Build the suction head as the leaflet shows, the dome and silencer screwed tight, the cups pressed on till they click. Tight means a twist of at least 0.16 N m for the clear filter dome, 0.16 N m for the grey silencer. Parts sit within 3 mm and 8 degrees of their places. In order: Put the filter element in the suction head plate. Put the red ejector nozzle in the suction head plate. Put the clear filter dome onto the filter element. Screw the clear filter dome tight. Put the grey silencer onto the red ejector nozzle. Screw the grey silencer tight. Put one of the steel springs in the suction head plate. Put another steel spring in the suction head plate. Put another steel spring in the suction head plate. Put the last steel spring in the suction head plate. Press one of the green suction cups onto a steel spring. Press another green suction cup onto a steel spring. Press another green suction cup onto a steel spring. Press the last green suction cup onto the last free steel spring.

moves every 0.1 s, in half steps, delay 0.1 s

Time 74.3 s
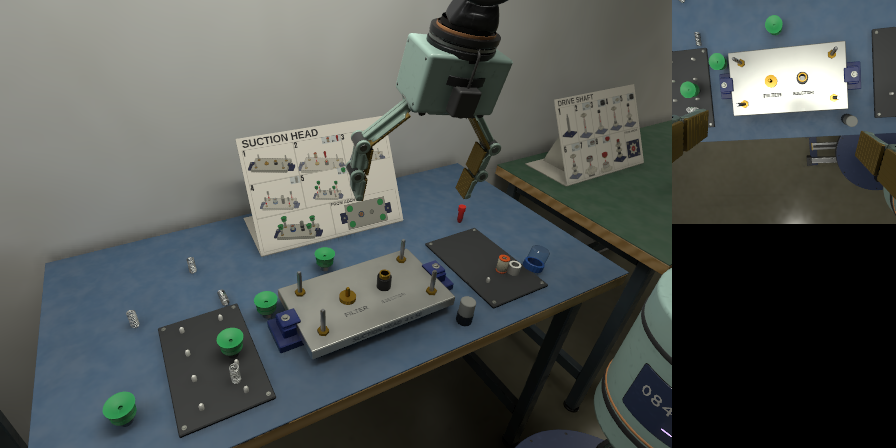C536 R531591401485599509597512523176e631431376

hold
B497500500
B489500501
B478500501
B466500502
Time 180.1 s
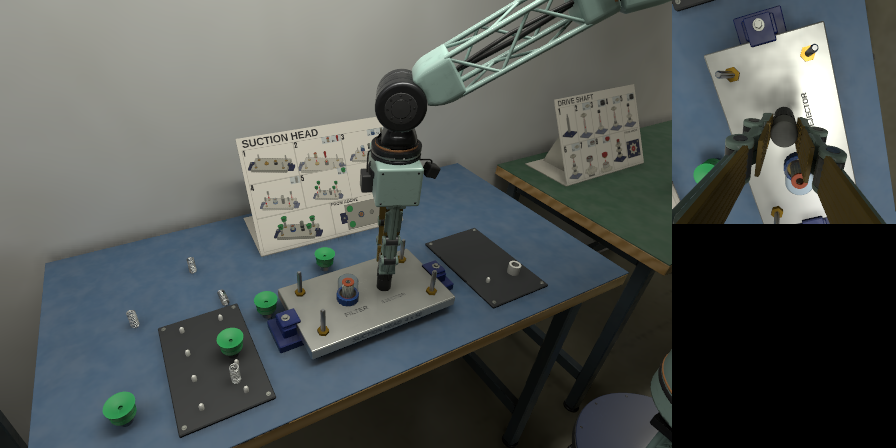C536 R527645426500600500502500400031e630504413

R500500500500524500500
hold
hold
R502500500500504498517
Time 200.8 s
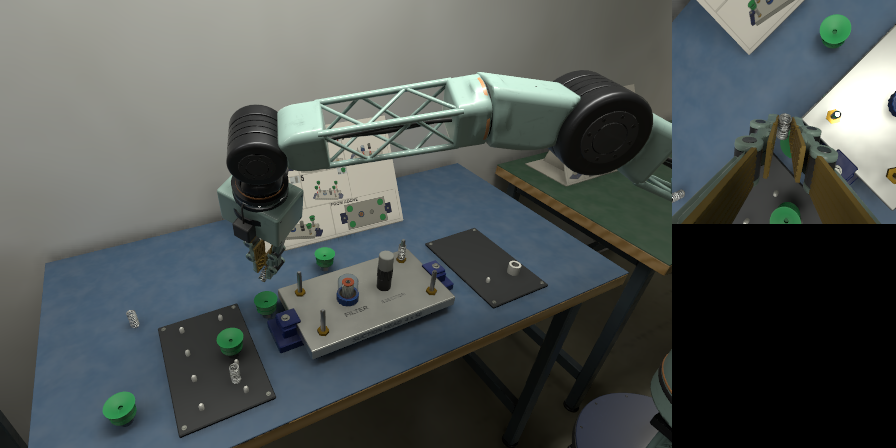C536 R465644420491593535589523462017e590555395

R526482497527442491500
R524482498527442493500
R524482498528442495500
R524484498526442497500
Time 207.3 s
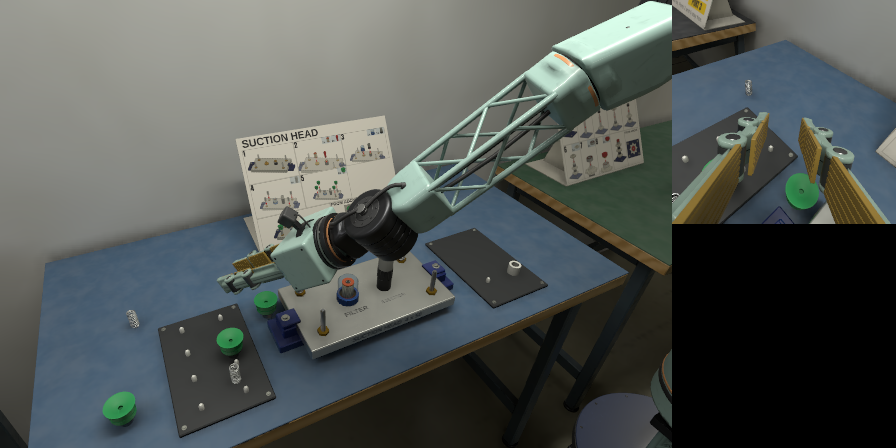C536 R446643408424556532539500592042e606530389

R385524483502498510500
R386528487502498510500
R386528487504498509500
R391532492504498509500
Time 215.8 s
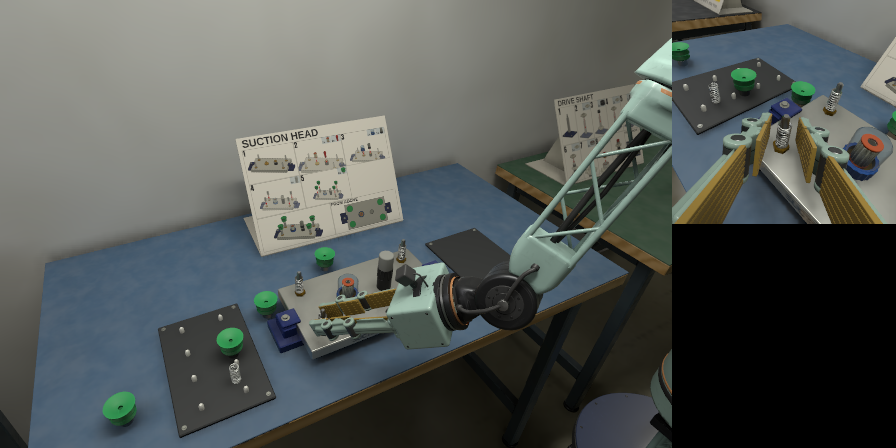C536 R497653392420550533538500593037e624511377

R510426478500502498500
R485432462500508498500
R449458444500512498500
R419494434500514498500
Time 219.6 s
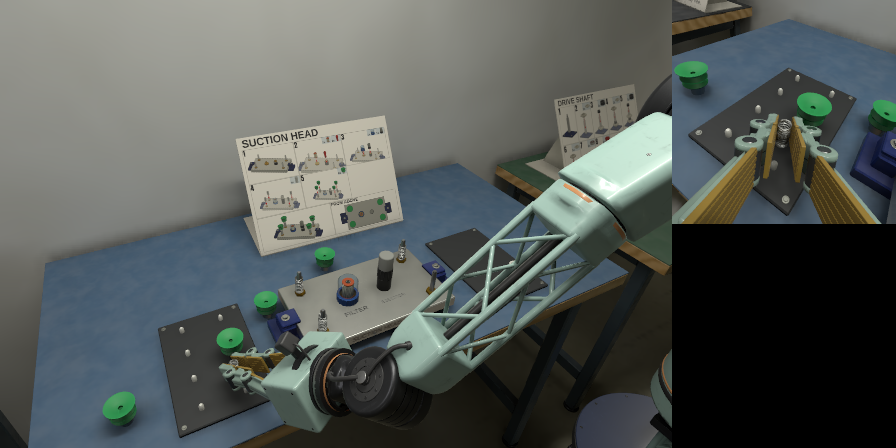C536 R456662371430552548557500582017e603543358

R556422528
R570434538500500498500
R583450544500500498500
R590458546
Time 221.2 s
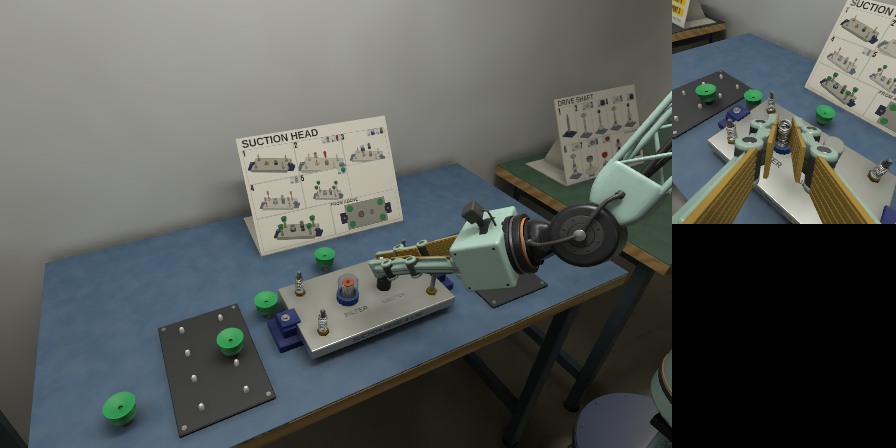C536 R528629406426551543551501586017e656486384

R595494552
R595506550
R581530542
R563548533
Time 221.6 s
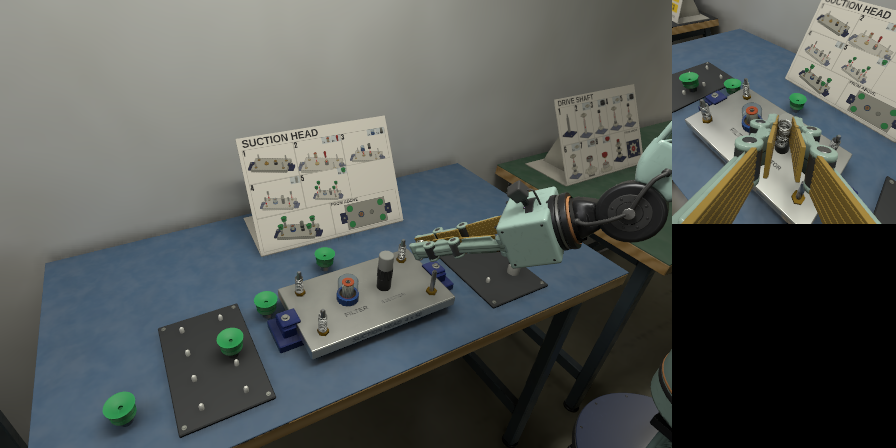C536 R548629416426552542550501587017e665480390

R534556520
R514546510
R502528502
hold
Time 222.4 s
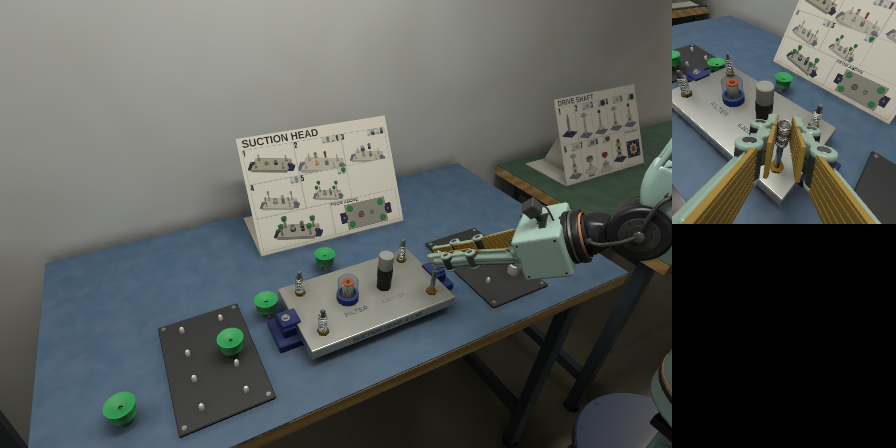C536 R555639420427553543551500586016e658484389

R500512500
R500512500
R500518500
R500524500
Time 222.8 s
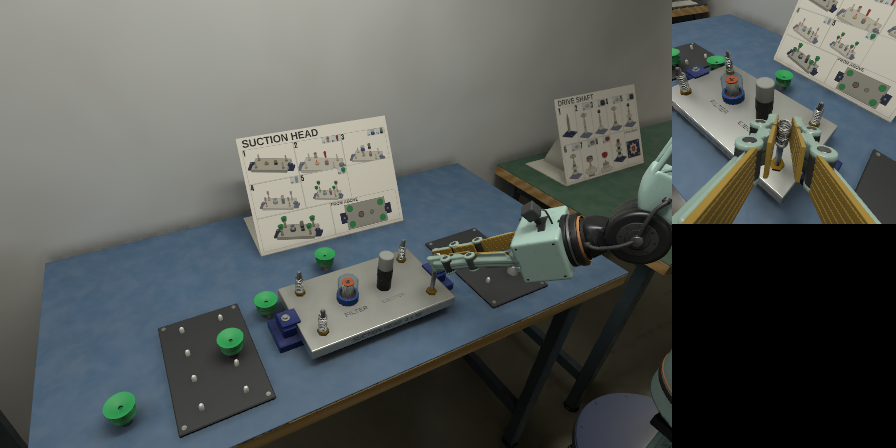C536 R555641420427553543551500586016e656485389

R500528500
R500528500
R500530500
R500528500
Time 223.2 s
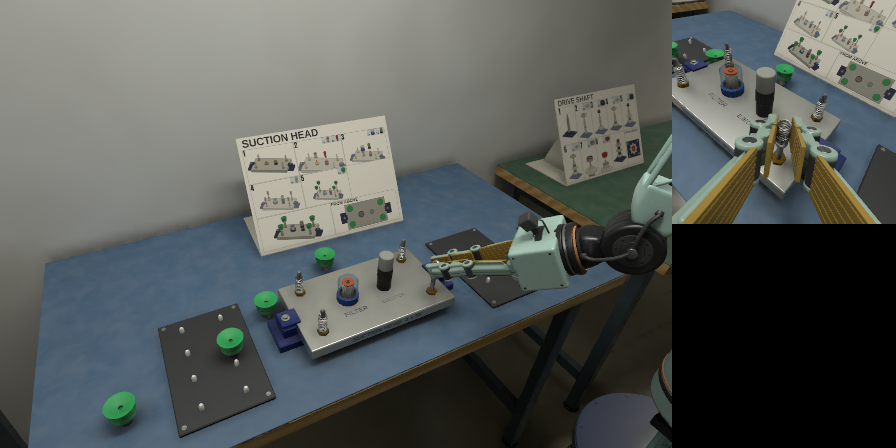C536 R555647420427553543551500586016e650489388

R502524500
R500522500
R500516500
R500514500
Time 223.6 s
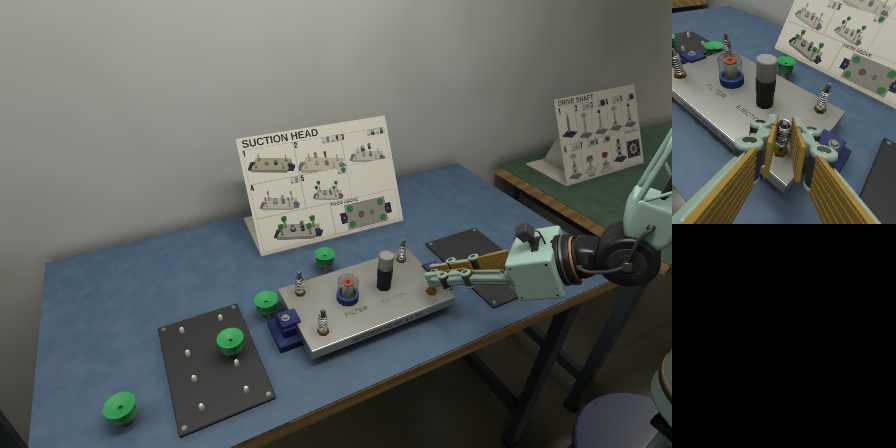C536 R555652420427552543551500586016e644493387

R502512500
R500510500
R500506500
hold
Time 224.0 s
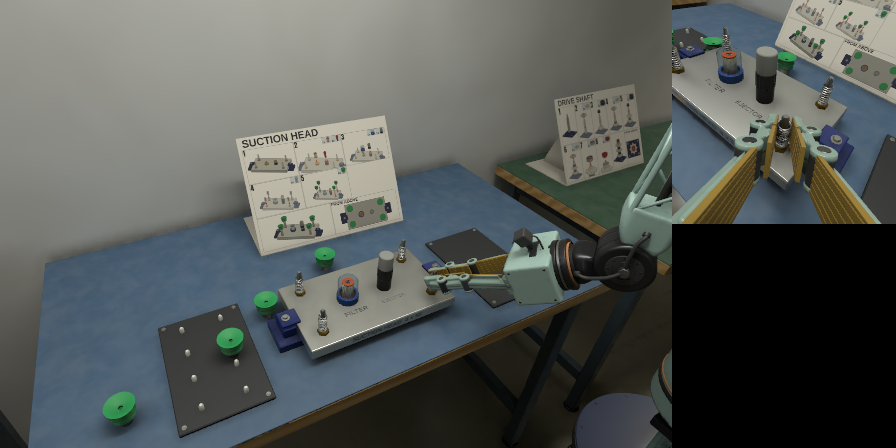C536 R555655420427552543551500586016e642495387

hold
hold
R500500500500500500517
hold
hold
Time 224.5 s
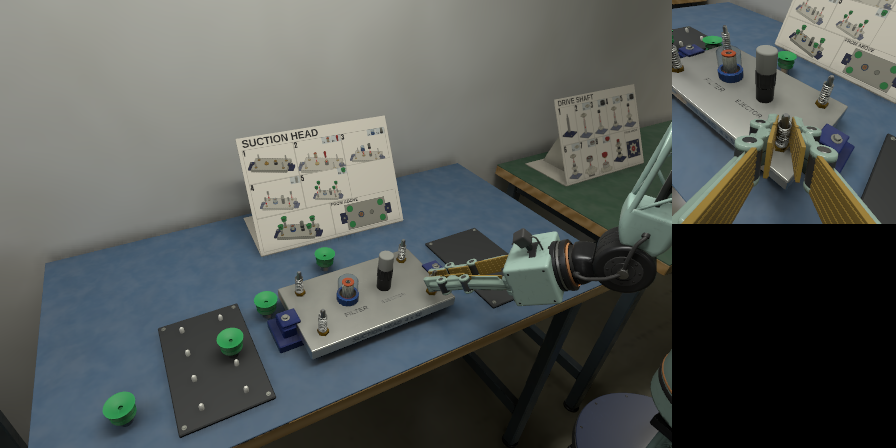C536 R555655420427553543551500586016e641495387

hold
hold
hold
R504490497
R509470494
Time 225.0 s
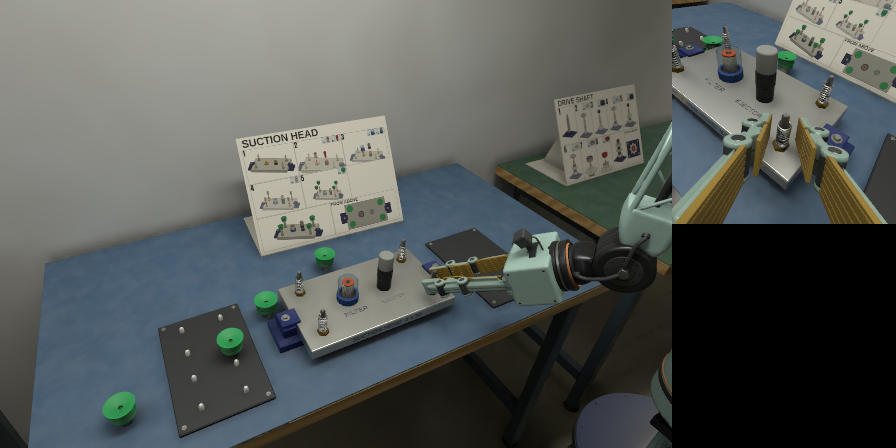C536 R555655420427553543551500586034e641495387

R512446490498498500540
R508424486
R485418484497498496500
R448426483497494493500
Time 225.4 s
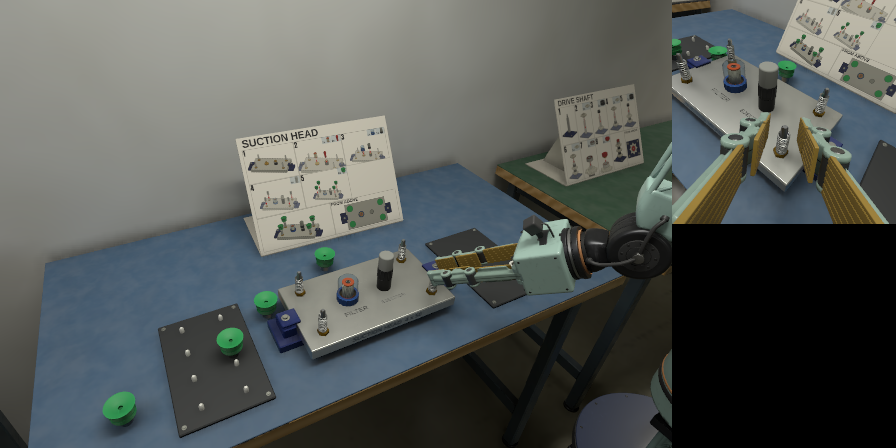C536 R556642417426553542550501587051e658484388

R417446489496492491500
R399462492494490489500
R393474493492488487500
R391484496492486487500
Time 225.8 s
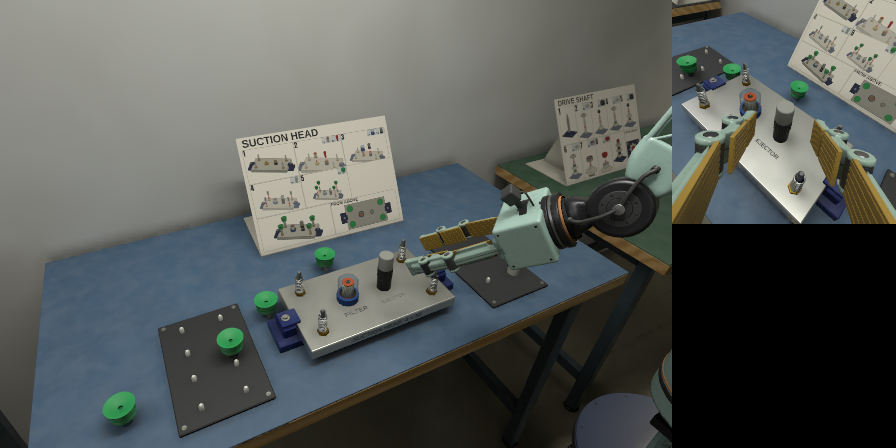C536 R539632415429560537546499589074e662482392

R394488497494484489500
R400492498494484491500
R409492501495486493500
R421494500495490493500
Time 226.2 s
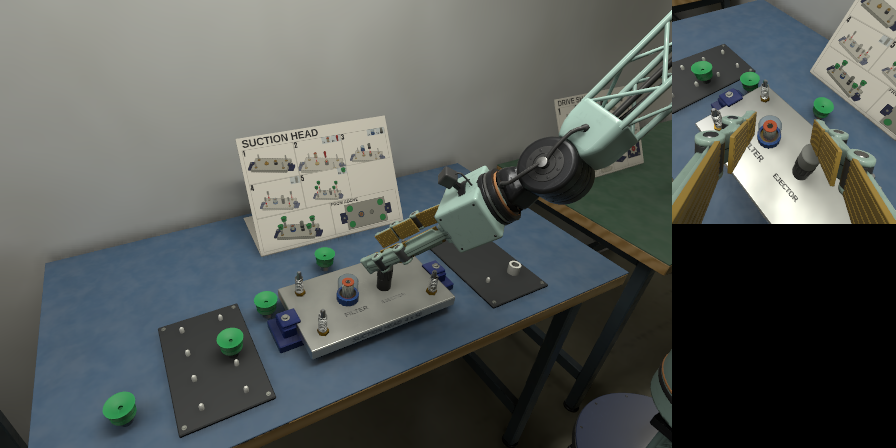C536 R520630414432567529539499592074e656485395

R431496501495492495500
R439496499495492497500
R445498500497492496500
R447500500497492496500
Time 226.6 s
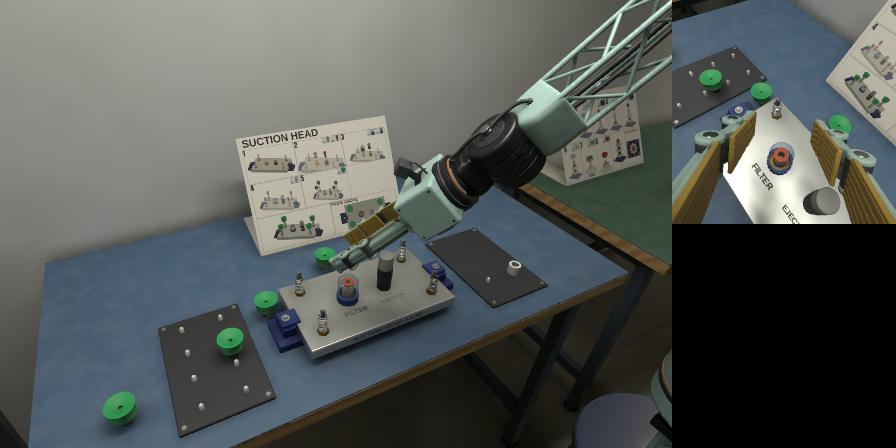C536 R506630414435572523533500594074e648489398

R449500501497492496500
R449504501497494496500
R449504499499494496500
R445508498499492494500
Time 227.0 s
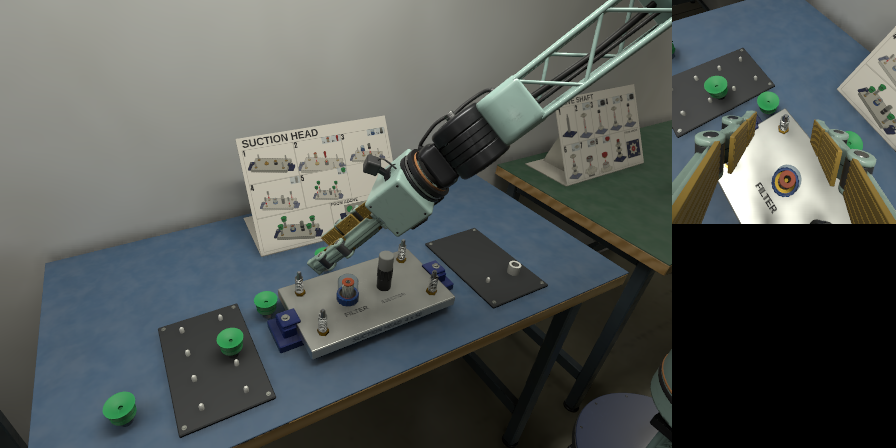C536 R495630414437576519529500596074e642494399

R443510500497492494500
R439518501497492494500
R429534501497492494500
R417550501497490493500
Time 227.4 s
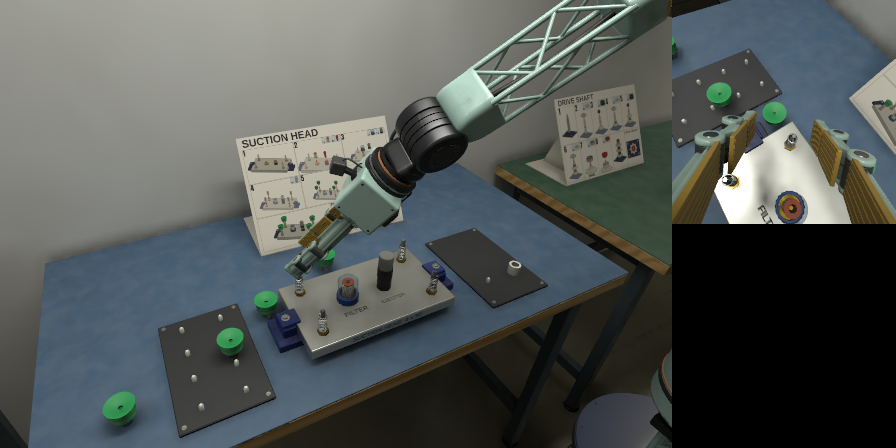C536 R482633414442580514523500597074e629504401

R427570501499492494500
R445576502500494498500
R469566500500496502500
R486548503
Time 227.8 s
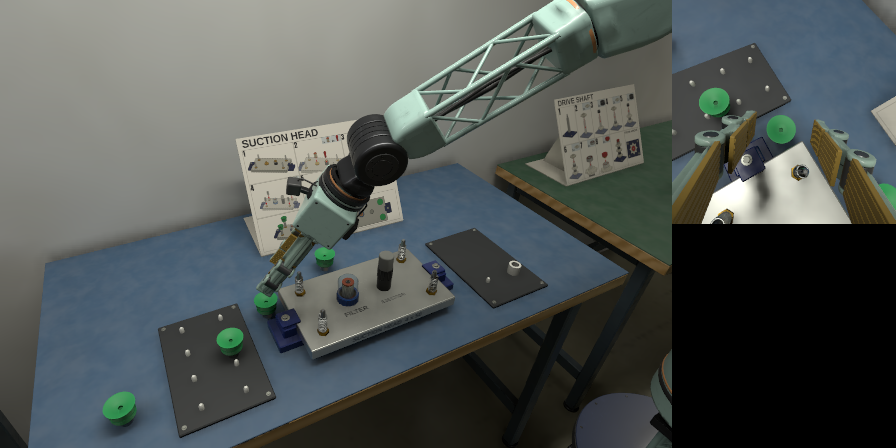C536 R468647414446584511519500598074e615518403

R498524500
hold
hold
hold
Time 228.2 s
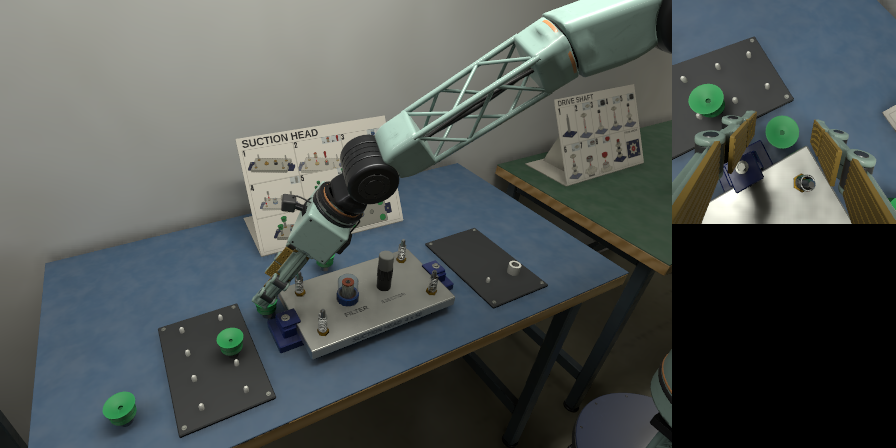C536 R467652414445583510518500598074e614520403

R496512501
R492522501
R488534502
R490532502498500500500
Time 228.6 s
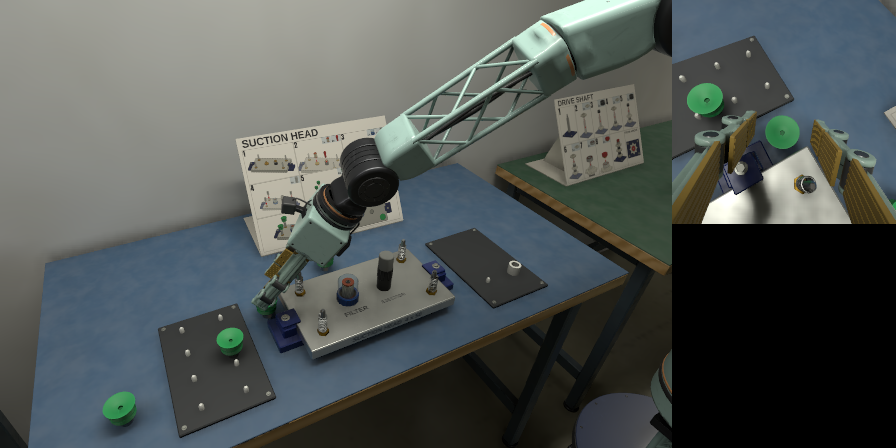C536 R466654414445583510518500598074e613521403

R490528502
R492518501
R496510501
hold
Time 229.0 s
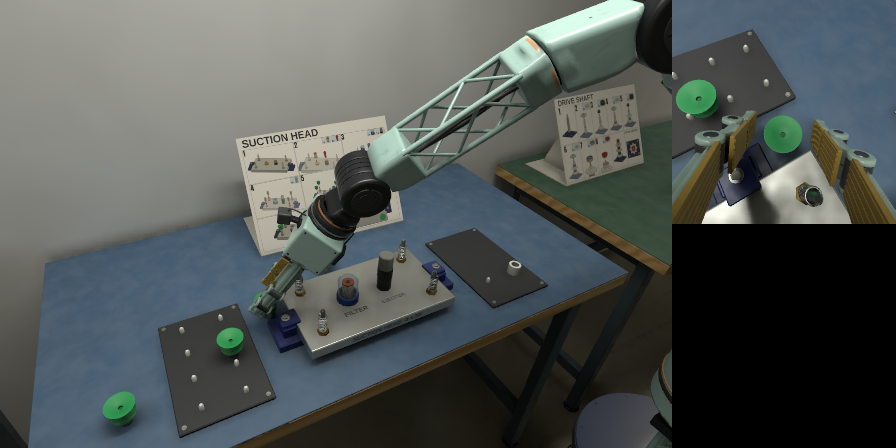C536 R464660415445583510518501598074e609525404

hold
R502500500500500500460
hold
R500500500
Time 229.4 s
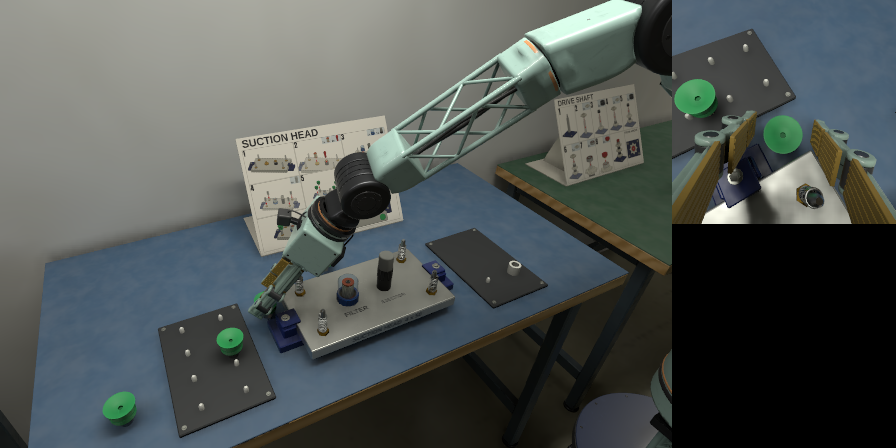C536 R464660415445583510518501598074e609525404

hold
hold
hold
hold
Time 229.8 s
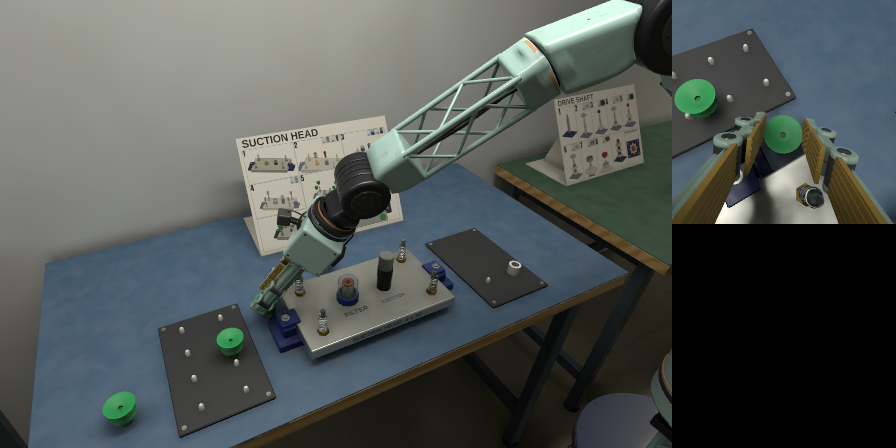C536 R464660415445583510518501598048e609525404

hold
R500478500
R504452501
R517422503502508498500
R530408509502514498500
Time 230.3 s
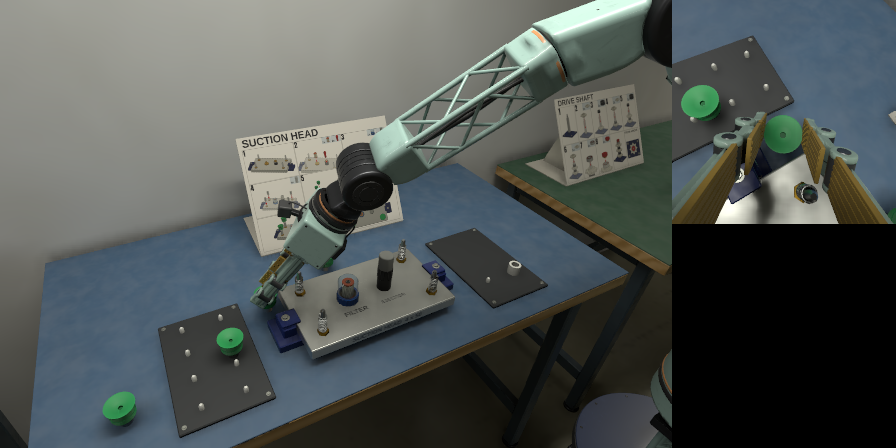C536 R465654415445583510519500598048e611523404

R545402512502520498500
R554404516502522500500
R562416515502520498500
R562434517502518498500
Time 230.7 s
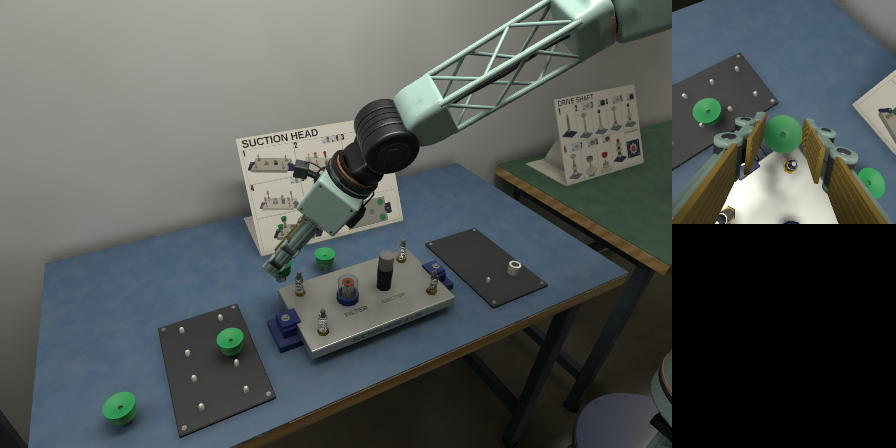C536 R474634418446582518532501595048e622510402

R543478512
R518518507501506496500
R503530504
hold
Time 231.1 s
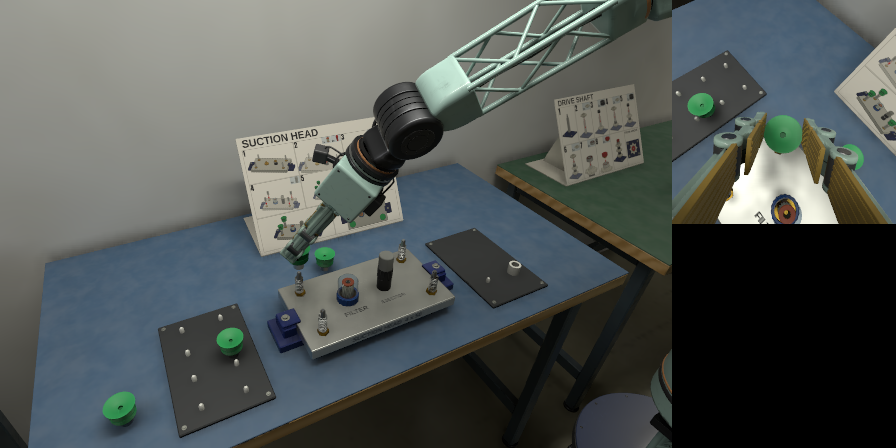C536 R482631420448583521538500593048e630503401

hold
R500500500
hold
hold
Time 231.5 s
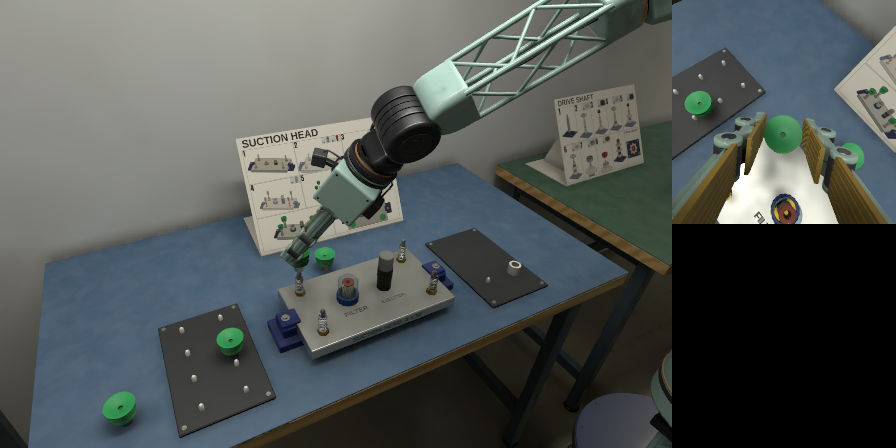C536 R482632420449583522538499592048e629504401

R500504500500500502500
R500508500501500504500
R500510500
R500510500
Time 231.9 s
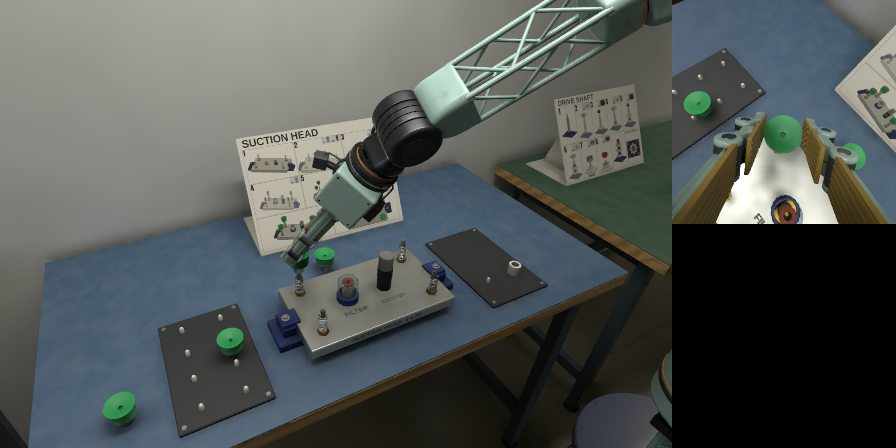C536 R482633420448582522538499592048e629504401

R500512500
R500516500
R500516500
R500514500
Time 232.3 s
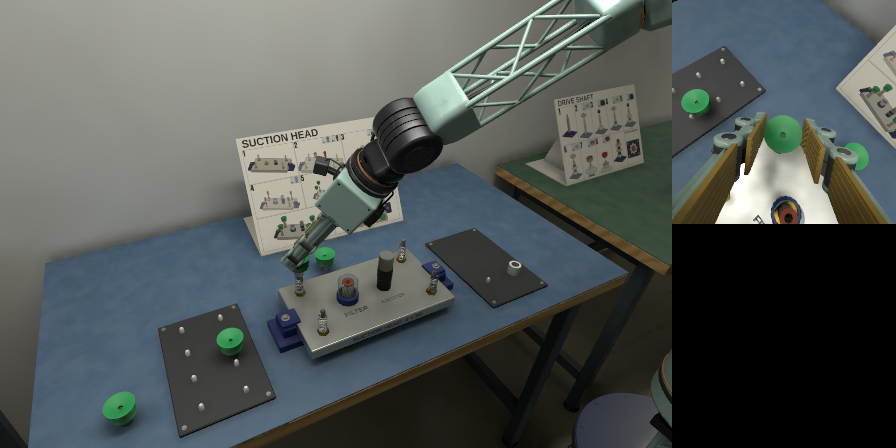C536 R482636420447582522538500592048e628505401

R500512500
R500514500
R500516500
R500520500
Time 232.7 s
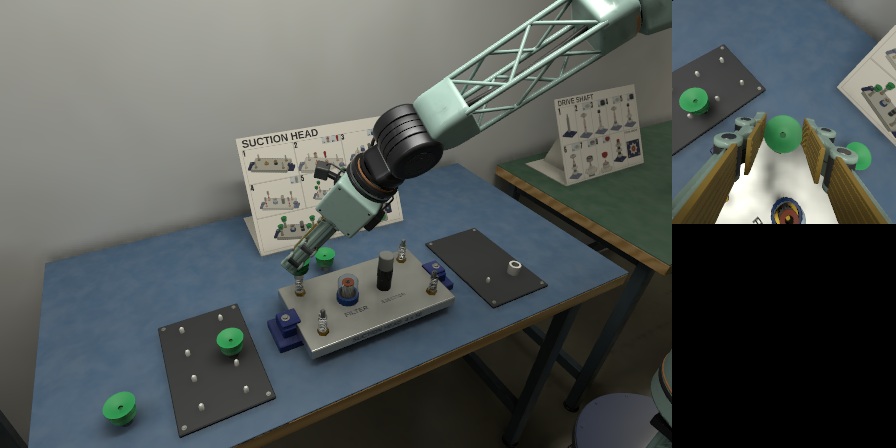C536 R482637420446582522538500593048e627506401

R500524500
R500528500
hold
hold
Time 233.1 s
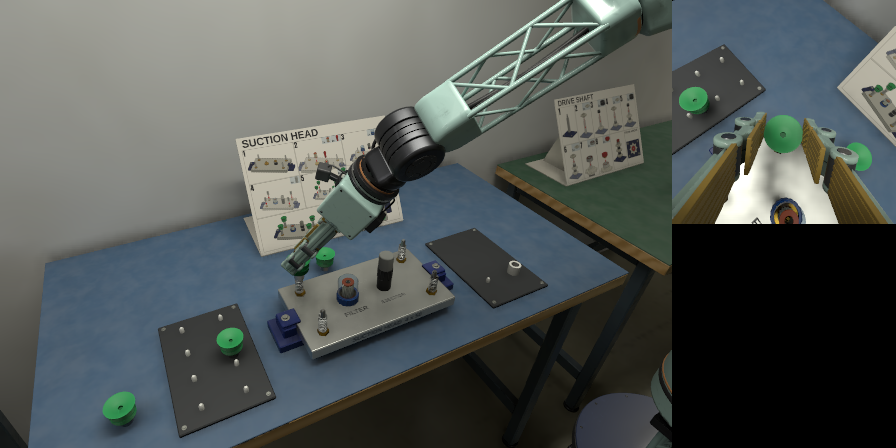C536 R482638420446581522537500593048e627506401

R498516500
R498512500
R498510500
hold
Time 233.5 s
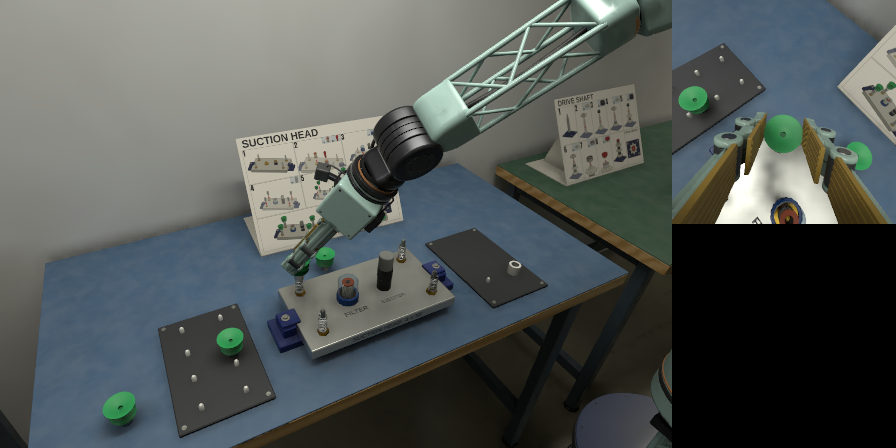C536 R482638420447582522538500593047e627506401

hold
R500506500500500498518
R500498500
R506478497
R508456490500500500521
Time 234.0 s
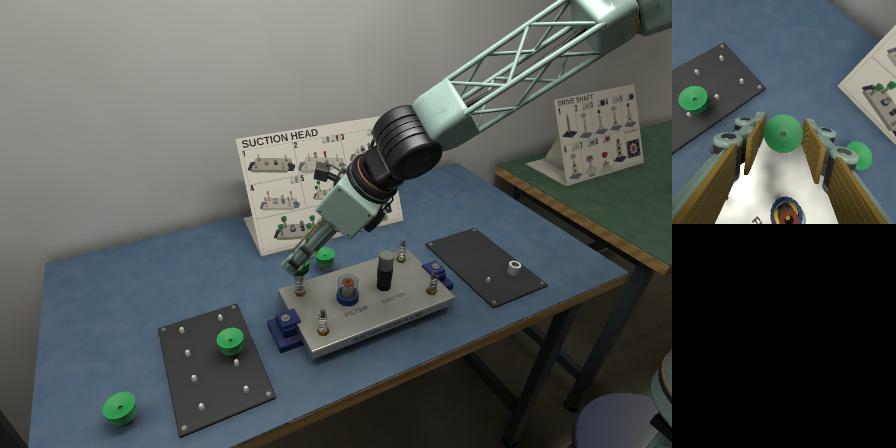C536 R482638420447582522538500593053e627506401

R503442471501502504500
R489450449503504507500
R474478438506504513500
R464508439509504517500
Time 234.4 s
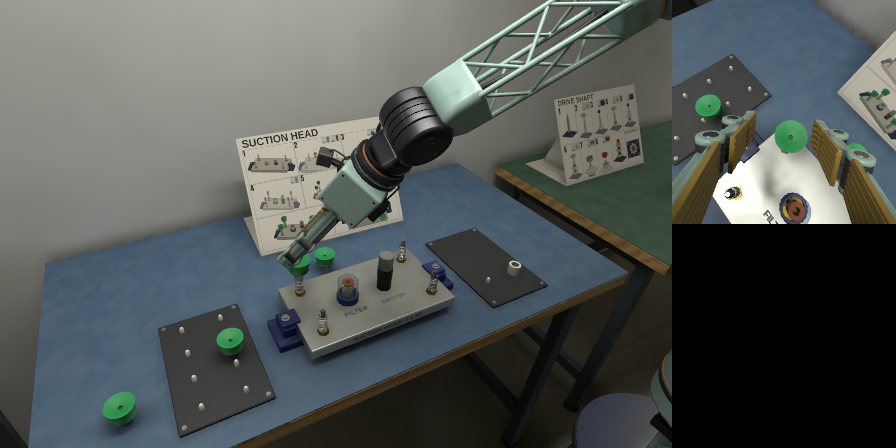C536 R482628414445581523539500592074e631502398

R459528443510504519500
R461532442508506521500
R462530446508506521500
R459536445510504521500
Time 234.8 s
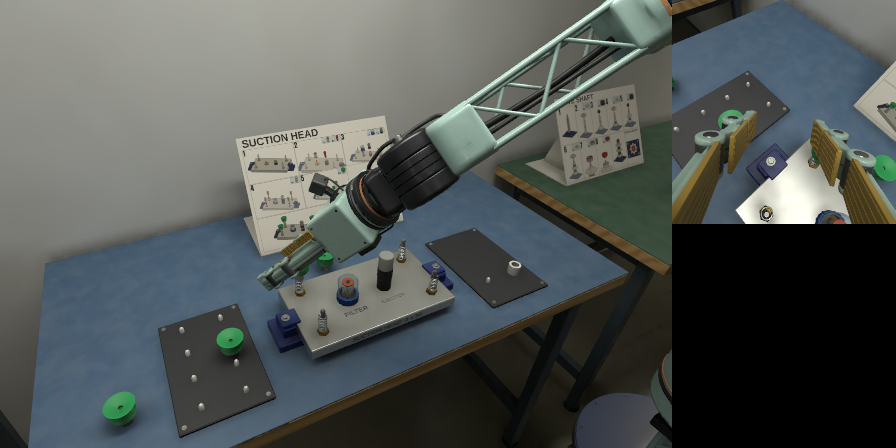C536 R473632401436571530543500590074e625509386

R455542445512504522500
R453548442511504524500
R449558444511504524500
R448568451511506524500
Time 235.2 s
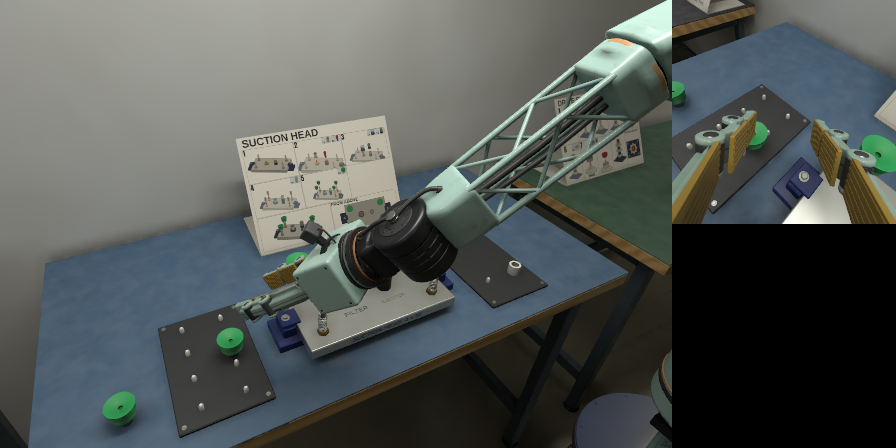C536 R465640391429561536545500589074e618517378

R457568465510504519500
R473554487
R486528501
R494512501
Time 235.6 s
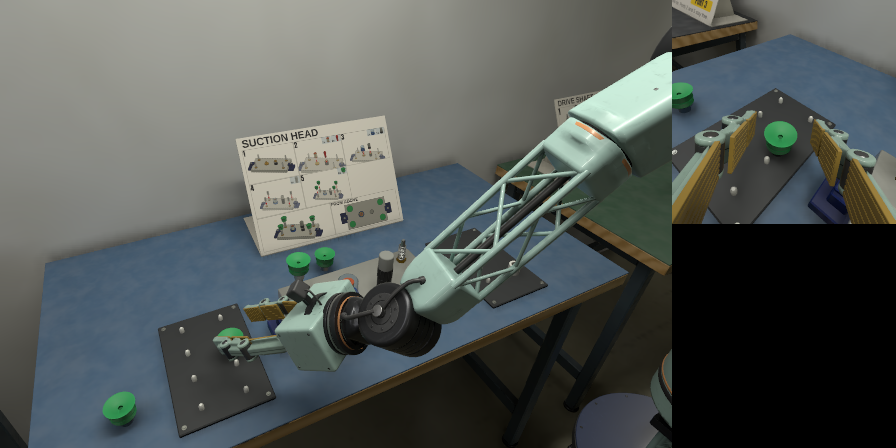C536 R457653384425551542549500587074e608532369

hold
hold
R494510503
R487520506
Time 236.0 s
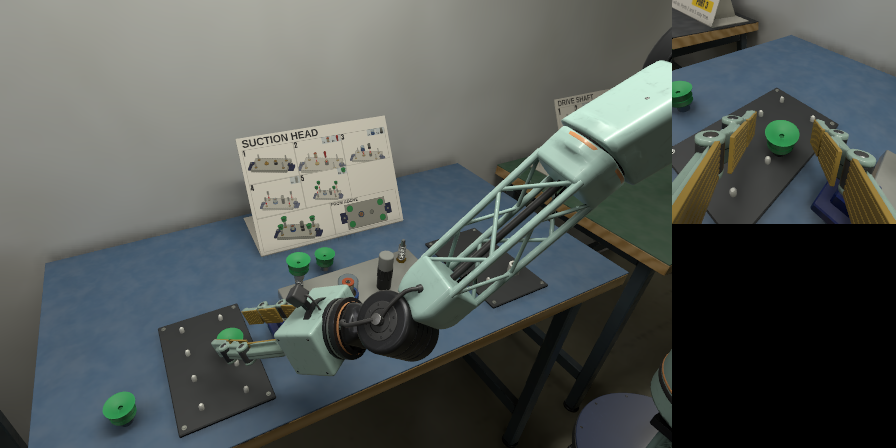C536 R456654384424550541548500588074e607533369

R483530509
R483528509
R485522509
R489518506
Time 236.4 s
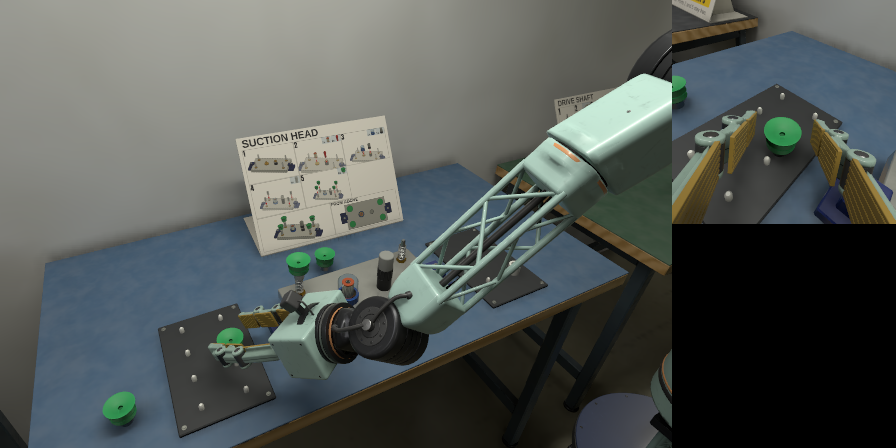C536 R453660386424550542548500588074e603539370

R494508503
hold
hold
R500500500500500500460
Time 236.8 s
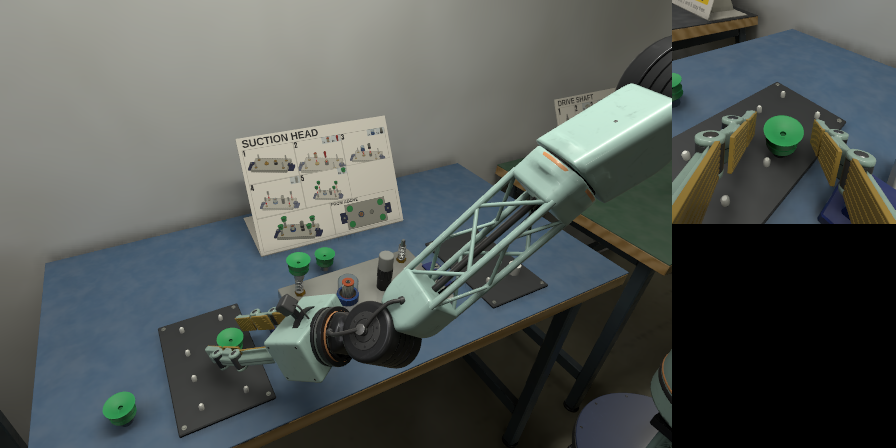C536 R452661386424550541548500588074e602540370

hold
hold
hold
hold
